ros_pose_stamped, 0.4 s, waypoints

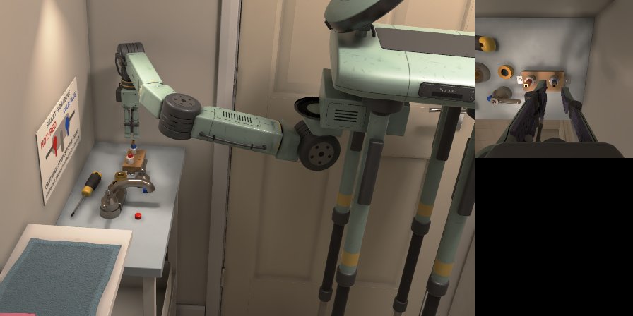R 773 -226 101, -1 1 -100, 9 -100 -1, 26. Camera 331 1394 954, 6 -87 -49, -99 -10 6
pose: {position: {x: 0.7733, y: -0.2259, z: 0.1014}, orientation: {x: -0.999, y: -0.044, z: 0.002, w: 0.004}}
gripper: {position: 0.0263}

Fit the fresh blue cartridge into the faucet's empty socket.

pose: {position: {x: 0.7733, y: -0.2257, z: 0.0974}, orientation: {x: -0.999, y: -0.044, z: 0.001, w: 0.003}}
